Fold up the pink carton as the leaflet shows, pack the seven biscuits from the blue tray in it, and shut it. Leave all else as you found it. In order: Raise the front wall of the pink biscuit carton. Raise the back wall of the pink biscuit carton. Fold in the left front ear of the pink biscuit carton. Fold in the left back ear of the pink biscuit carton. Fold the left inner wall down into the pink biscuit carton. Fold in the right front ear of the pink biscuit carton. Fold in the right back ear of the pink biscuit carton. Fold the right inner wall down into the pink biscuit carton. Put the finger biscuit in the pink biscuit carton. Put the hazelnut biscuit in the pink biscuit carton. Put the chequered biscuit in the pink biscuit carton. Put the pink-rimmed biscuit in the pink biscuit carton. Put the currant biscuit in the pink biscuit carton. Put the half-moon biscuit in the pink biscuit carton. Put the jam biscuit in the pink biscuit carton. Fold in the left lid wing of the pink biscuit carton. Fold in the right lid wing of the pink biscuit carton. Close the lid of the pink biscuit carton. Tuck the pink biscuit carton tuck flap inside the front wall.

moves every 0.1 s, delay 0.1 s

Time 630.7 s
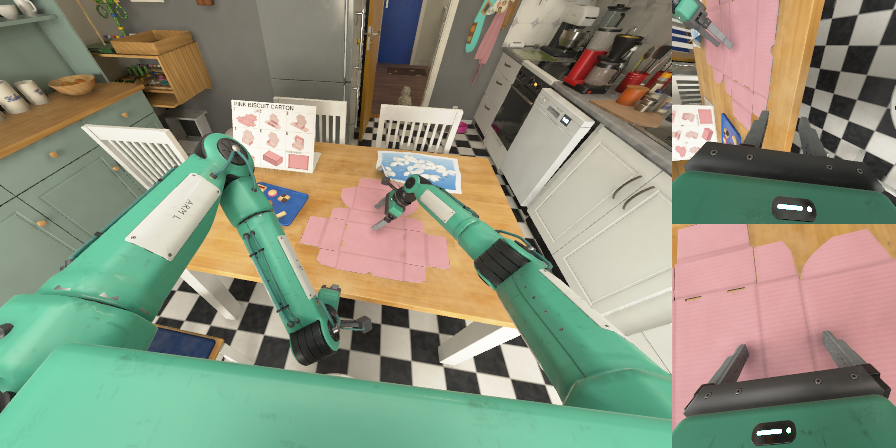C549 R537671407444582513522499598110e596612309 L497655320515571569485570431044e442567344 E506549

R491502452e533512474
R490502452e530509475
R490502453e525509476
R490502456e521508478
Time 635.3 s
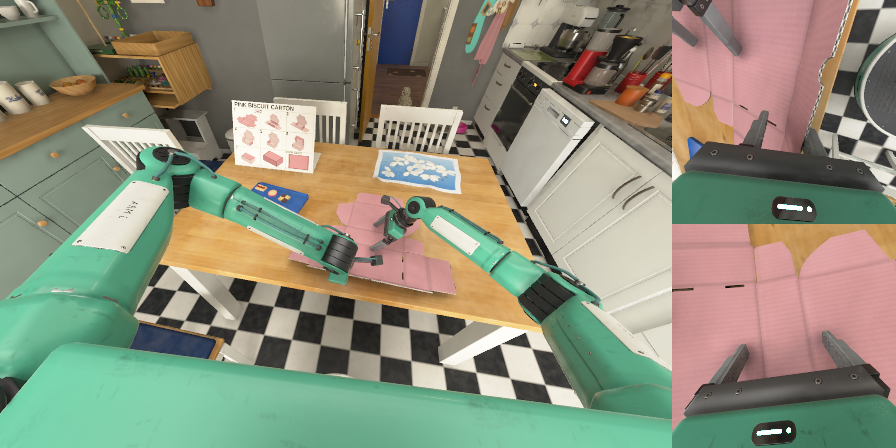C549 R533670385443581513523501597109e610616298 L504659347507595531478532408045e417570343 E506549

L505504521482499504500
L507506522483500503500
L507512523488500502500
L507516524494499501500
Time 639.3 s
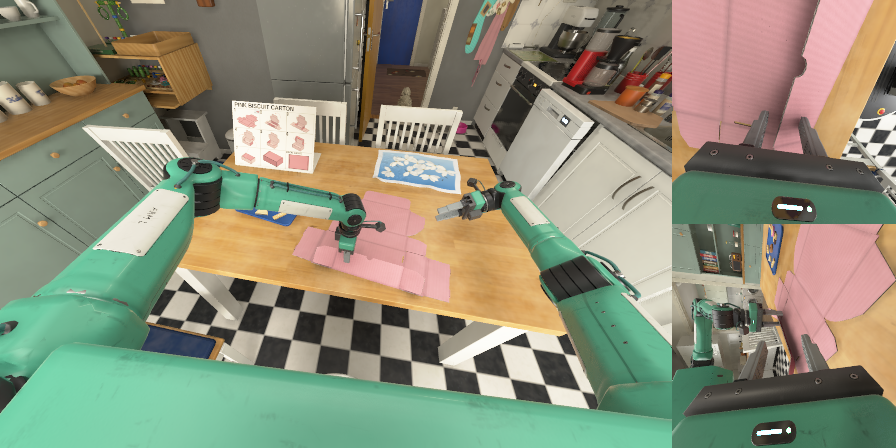C549 R584642387406533492529590532051e616605302 L509668363501600499477499403045e425578344 E506549

hold
hold
hold
hold
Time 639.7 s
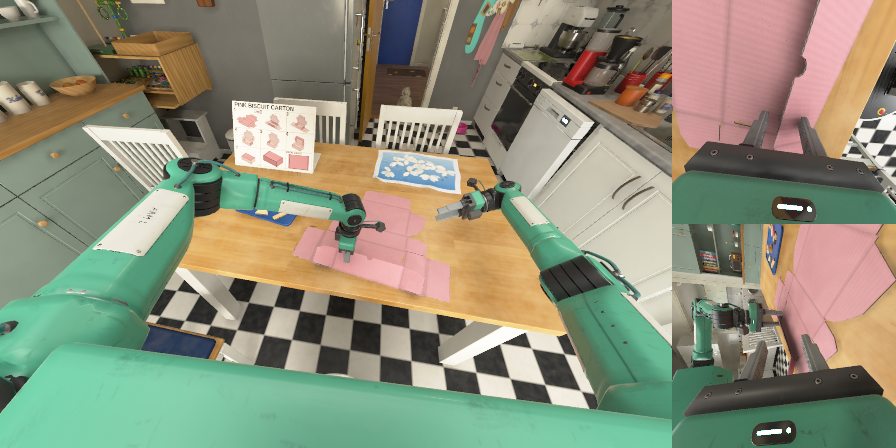C549 R584642387406533492529590532051e616605302 L509668363501600499477499403045e425578344 E506549

hold
hold
hold
L496498490e498493501
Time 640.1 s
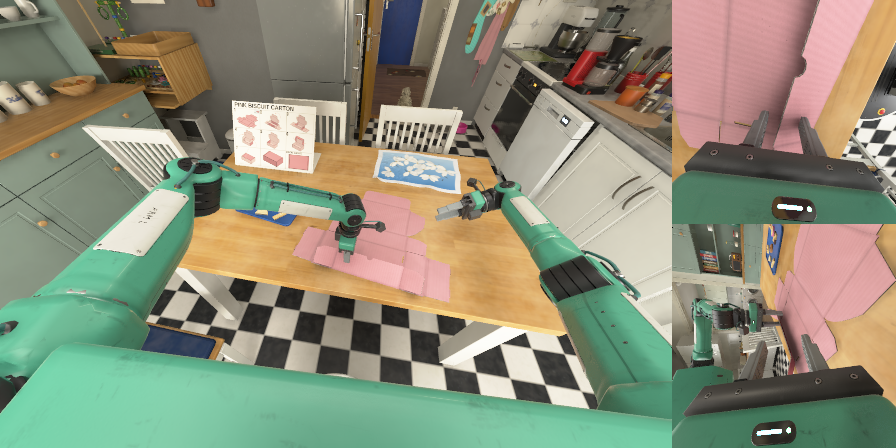C549 R584642387406533492529590532051e616605302 L509668363501600499477499403045e425578344 E506549

L494484480503500500483
L493482472504500500500
L492490466
L491501465500500500500
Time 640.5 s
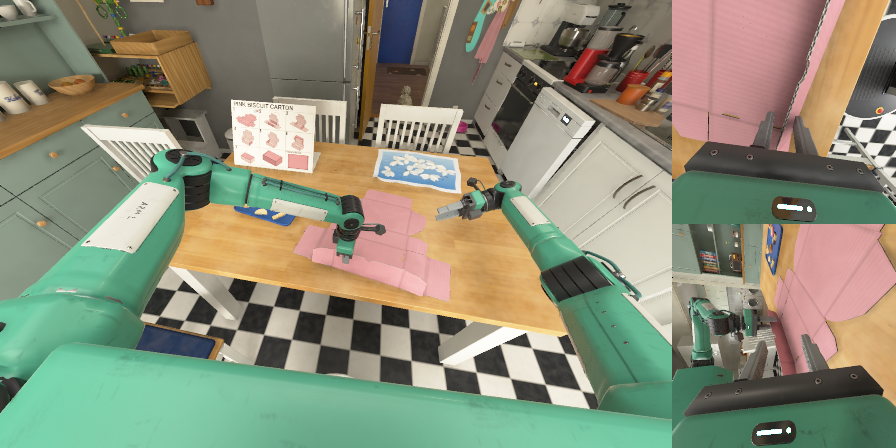C549 R584642386406533492529590532051e616605300 L506663353501600502477502403028e420572343 E506549

L492509469498500500500
L495508482
hold
hold
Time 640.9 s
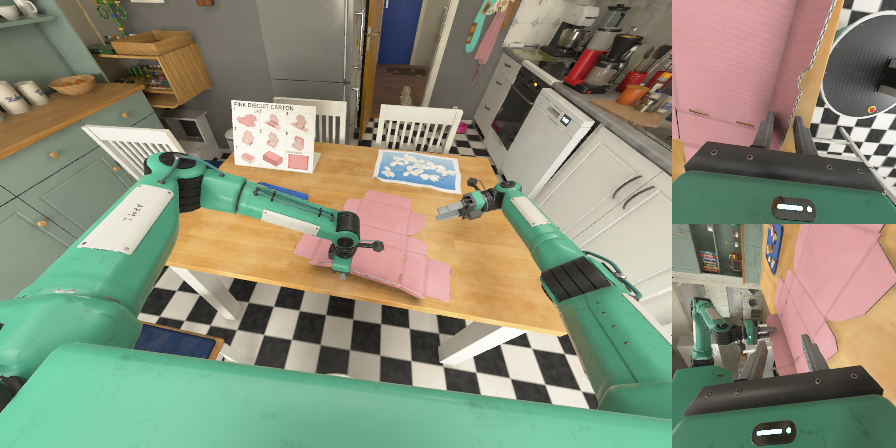C549 R584642386406533492529590532051e616605301 L504665343500600501477501403028e418574342 E506549

L499500499500500500472
hold
hold
hold
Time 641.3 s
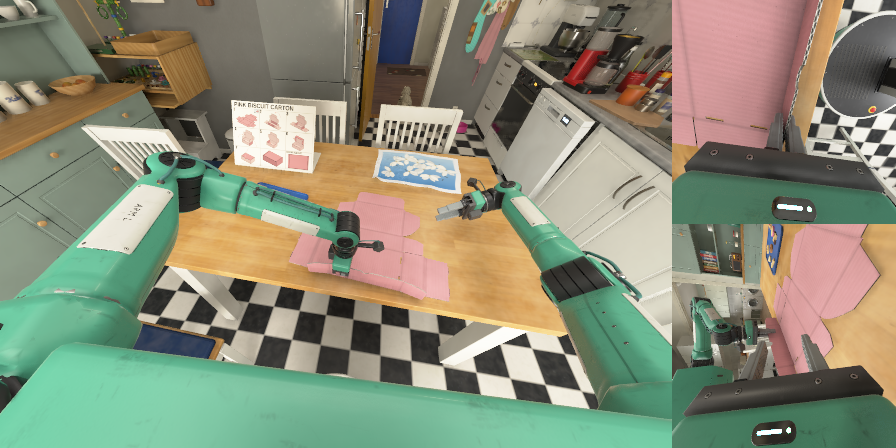C549 R584642386406533492529590532051e616605301 L504665344501600501477501403003e418574342 E506549

L498501498
L496496499498500496500e492497499
L495489500497500492500e479497496
L495483500497499490500e474498494
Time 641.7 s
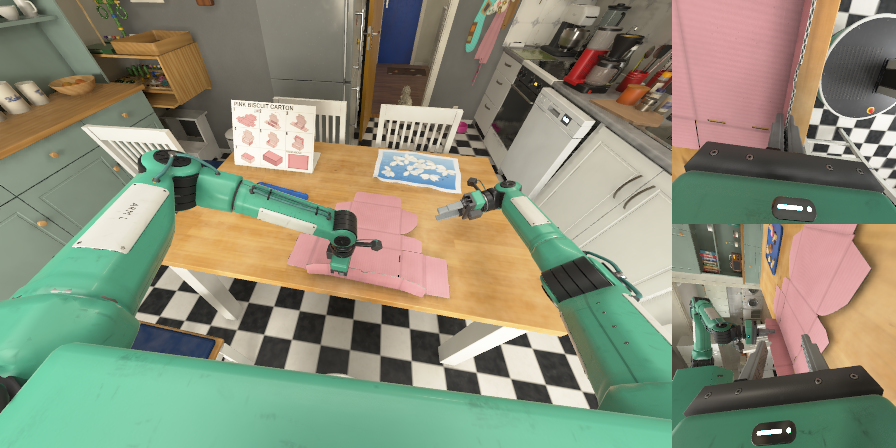C549 R584642386406533492529590532051e616605300 L503662343506600499477500403002e413572341 E506549

L494483500498499490500
L494484500498500490500
L495484501498500491500
L497490500499500494500
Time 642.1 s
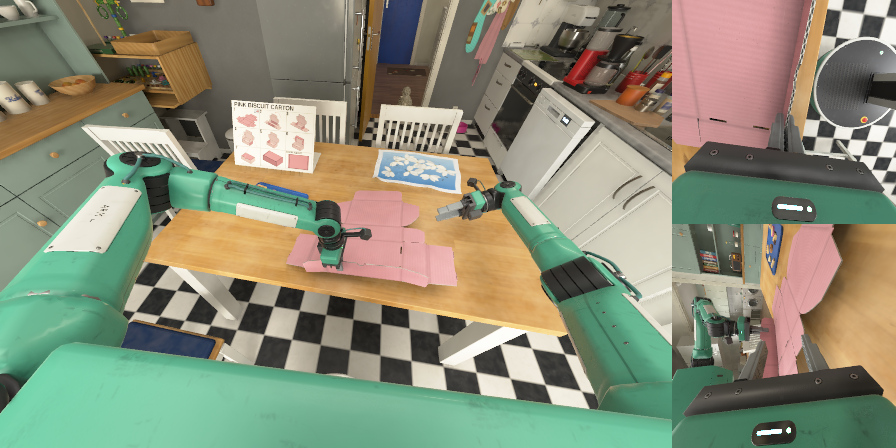C549 R584642386406533492529590532051e616605301 L501656344520598496477500403002e402572338 E506549

hold
hold
hold
hold
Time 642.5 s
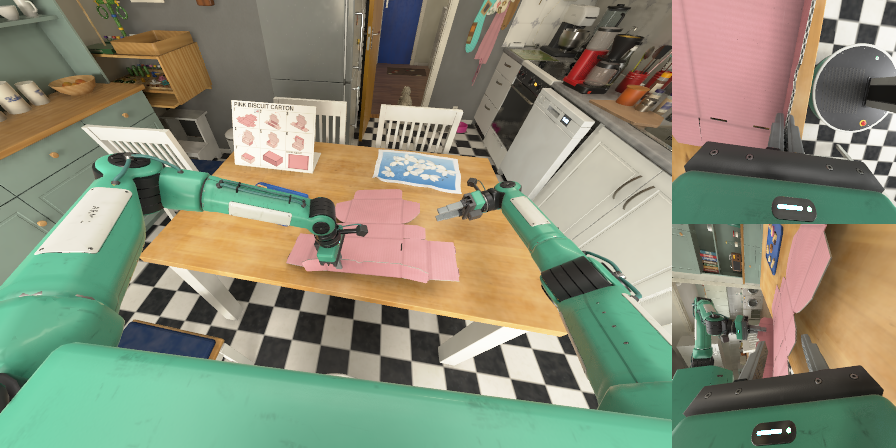C549 R584642386406533492529590532051e616605301 L501655344522598496477501403002e401572338 E506549

L499499499499500499500
R490503498499501500500
R475512497498501501500
R463518496498501501500e491514499
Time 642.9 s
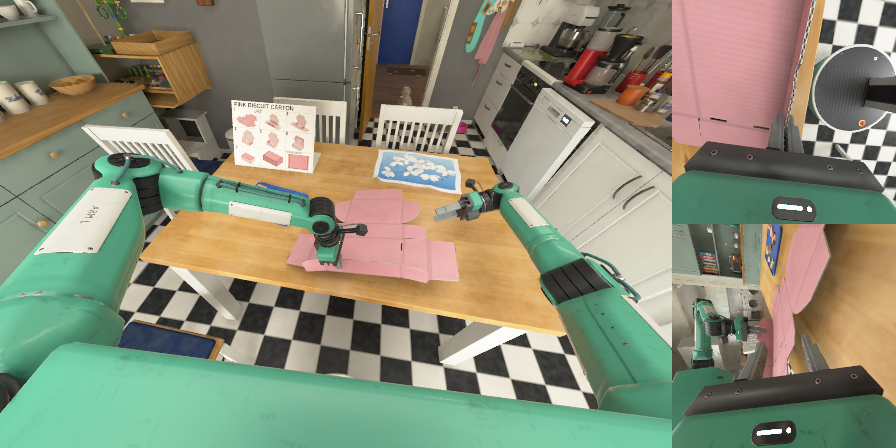C549 R579645386406532492529591530051e615608300 L500655344522597495477500403002e401572338 E506549

R459520496498501501500
R459520497498501501500
R459521497498501501500
R466511497498501501485
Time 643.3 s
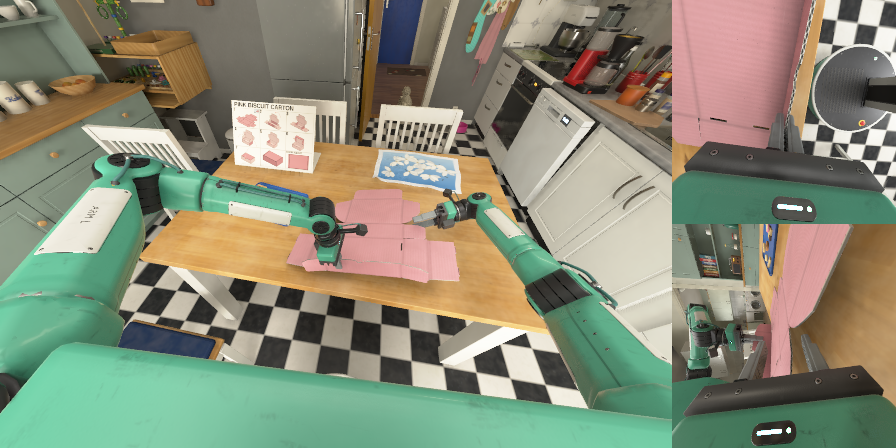C549 R562654385405531492528592527051e610615298 L501655344522597495477500403002e401572338 E506549

R477495497
R487488497
hold
hold
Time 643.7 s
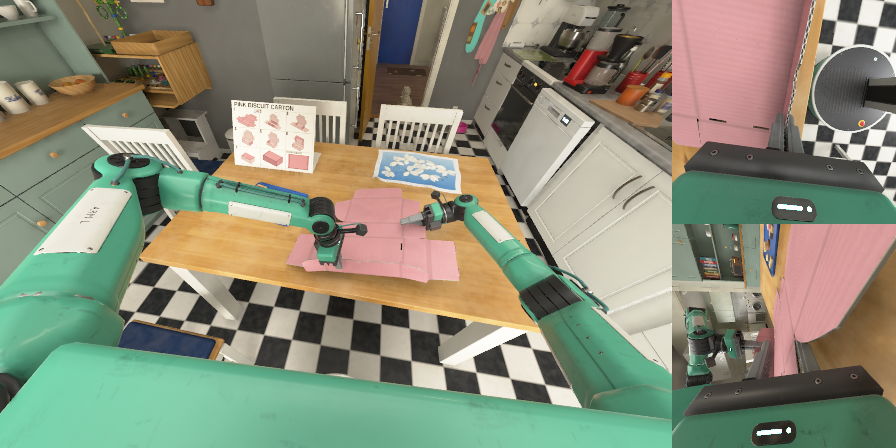C549 R555652384405530493527593526036e610617297 L501655344522597495477500403002e401572338 E506549

hold
R499498499500500500464
hold
hold
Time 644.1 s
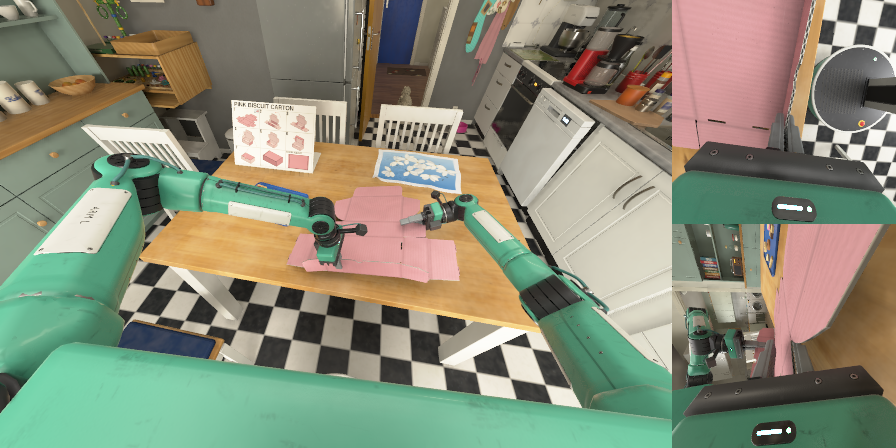C549 R555652384405530493527593526008e610617297 L501655344523597495477500403002e401572338 E506549

hold
R501500499 L500499498500500500527
hold
hold
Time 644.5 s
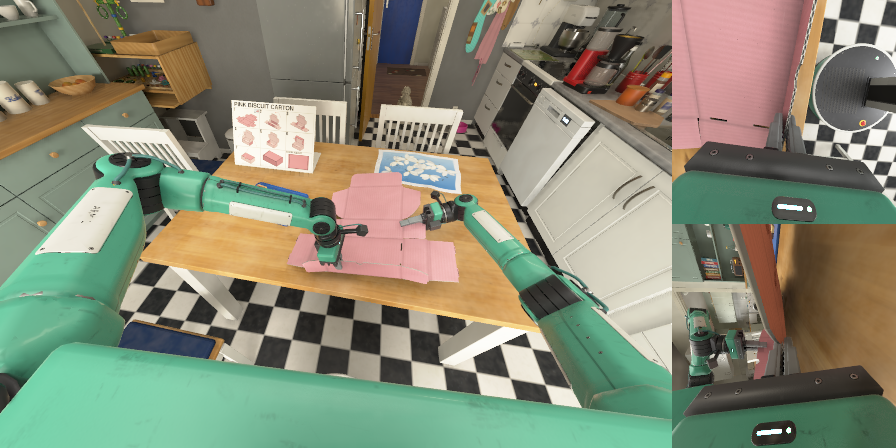C549 R555652384405530493527593525003e610617297 L501655344522598496478501403028e401572338 E506549

hold
R499499498504499499500 L497489500
R500500496512498499500 L493470501
R500501494517497498500 L492465499498496500470
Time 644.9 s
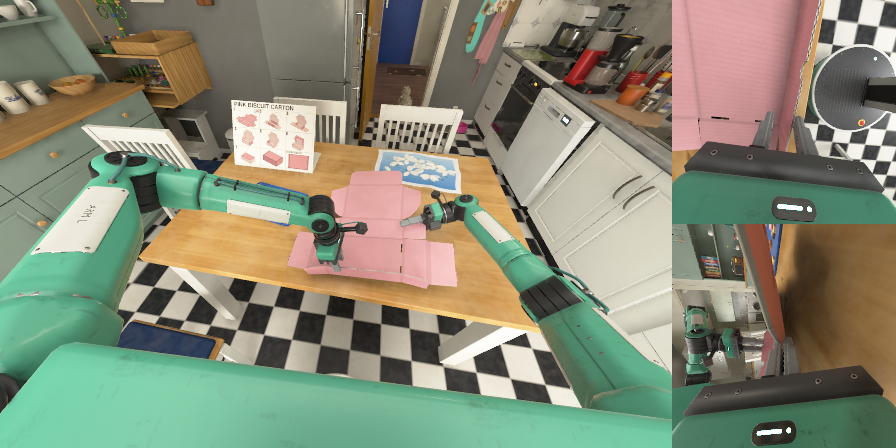C549 R555652384405530494526591533003e611618295 L499649344522597495477500403029e399569337 E506549

R500502493518497498500 L493476495496489500500e491489497
R500502493518497497500 L495491493495485499500e493497497
R501504493519497497500e509501492 L498499493494483499500e495502498
R502503494519497497500e508501492 L499503492493482500500
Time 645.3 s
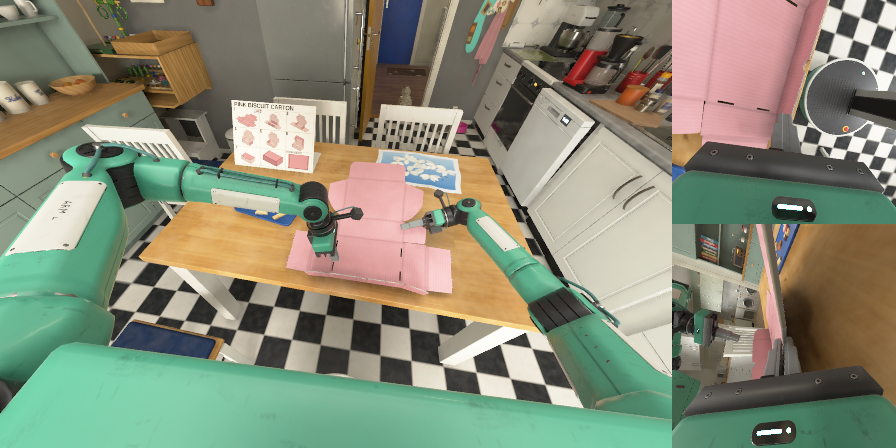C549 R555653382405532499526578557004e615620290 L497643342524597493498493400000e395566336 E506549

R502504493519497497500 L499504492494482500500
R503505493519497496500 L499504492494483499500
R503505493519497496500 L499504491494483499500
R504505494519498497500 L498504491494483499500
